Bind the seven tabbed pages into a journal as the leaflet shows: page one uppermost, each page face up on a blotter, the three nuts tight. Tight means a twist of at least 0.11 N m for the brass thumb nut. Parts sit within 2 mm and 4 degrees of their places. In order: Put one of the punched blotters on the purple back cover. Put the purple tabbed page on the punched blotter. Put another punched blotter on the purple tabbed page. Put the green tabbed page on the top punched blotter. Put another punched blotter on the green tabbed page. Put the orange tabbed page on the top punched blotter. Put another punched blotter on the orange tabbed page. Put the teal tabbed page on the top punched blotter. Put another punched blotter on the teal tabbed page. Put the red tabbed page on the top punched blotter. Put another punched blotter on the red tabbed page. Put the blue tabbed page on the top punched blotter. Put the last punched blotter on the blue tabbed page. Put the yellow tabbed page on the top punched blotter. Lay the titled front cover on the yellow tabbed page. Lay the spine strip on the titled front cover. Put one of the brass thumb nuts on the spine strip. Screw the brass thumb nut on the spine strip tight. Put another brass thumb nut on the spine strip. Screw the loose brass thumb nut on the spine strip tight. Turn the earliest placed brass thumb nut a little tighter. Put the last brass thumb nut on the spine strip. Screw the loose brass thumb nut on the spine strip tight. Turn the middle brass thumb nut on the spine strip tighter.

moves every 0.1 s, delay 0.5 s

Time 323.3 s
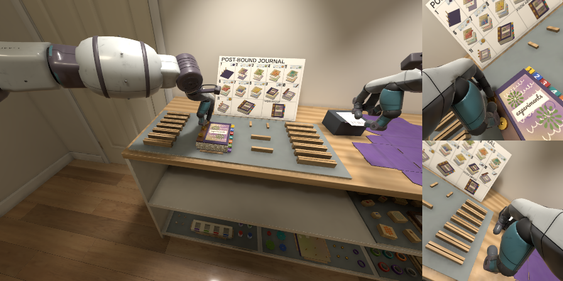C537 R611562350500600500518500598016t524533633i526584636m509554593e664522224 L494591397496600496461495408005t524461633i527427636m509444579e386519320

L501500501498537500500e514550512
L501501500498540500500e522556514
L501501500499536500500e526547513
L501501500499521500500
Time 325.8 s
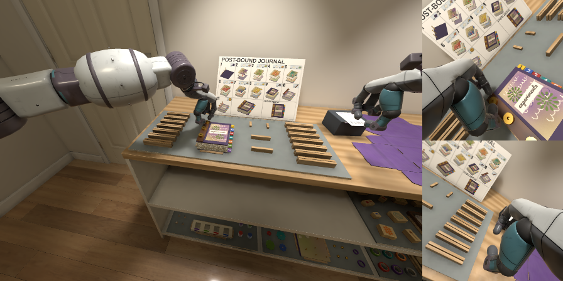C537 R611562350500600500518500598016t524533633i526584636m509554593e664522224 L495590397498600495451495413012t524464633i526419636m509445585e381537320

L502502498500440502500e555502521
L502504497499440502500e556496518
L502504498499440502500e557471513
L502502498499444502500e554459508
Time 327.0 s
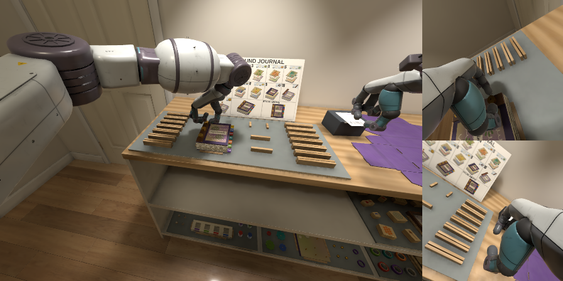C537 R611563350500600500518499598016t524533633i526584636m509554593e663522224 L495592396505600500600495496011t524464633i526419635m508446593e424522335

Lt500496500i500504500
Li501504500
Lt500503500i501504500
Lt500503500i501504500
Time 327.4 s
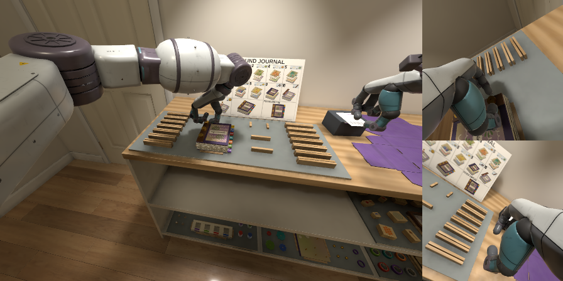C537 R611563350500600500518500598016t524533633i526584636m509554593e664522224 L495592395505600500600495496011t524464633i526419635m508446593e425522335

Lt500500499i500501500
Lt500496498i500502498m500500497
Lt501493498i501504497m500501496
Li501505497
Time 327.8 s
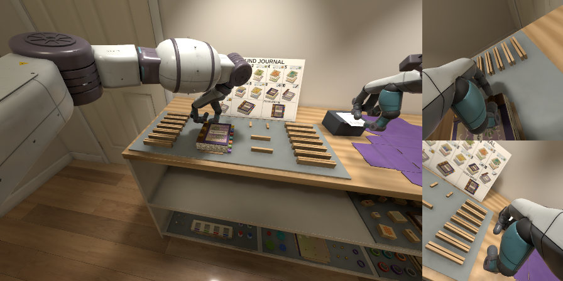C537 R611563350500600500518500598016t524533633i526584636m509554593e664522224 L495592395505600500600495496006t524461633i526424635m508446593e425522335

L500500501500516500500t501494499i501506498m500500496
L499500502500540500500m500500496e473488493
L498500503500556500500m500500496
L499500503500561500500m500500496e451490485
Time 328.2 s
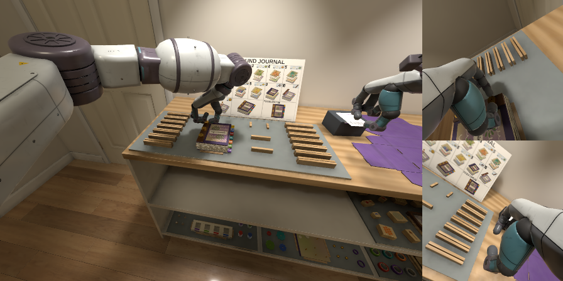C537 R611562350500600500518500598016t524533633i526584636m509554593e664522224 L495592395505600500600495496006t524462632i527426635m508446592e425522335

L499500503500561499500m501500496e446495482
L500500503500561499500m501500496e446499480
L500500503501558499500
L501500503501553498500m500499497e457505481
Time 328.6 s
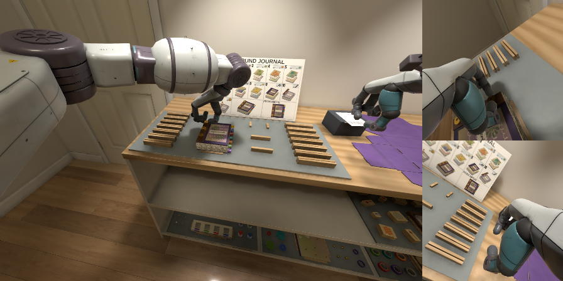C537 R611562350500600500518500598016t524533633i526584636m509554593e664522224 L495592396504600498595495471003t524459632i527426635m508446587e420520333

L501500503500548498500t501493497i501507497e465504483
L502500502500543498500
L501501502500539498500e480512491
L501501502500538498500
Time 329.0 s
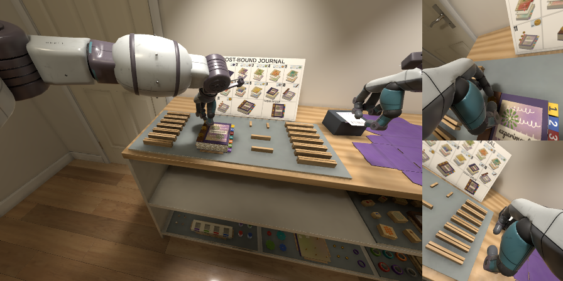C537 R611562350500600501518499598016t524533633i526584636m509554593e664522224 L494591396500600494538495408003t524460633i527426635m509446582e400517327

L501501501500537499500
L502501501499535499500
L502501501499534499500
L502501501499535500500e507534508
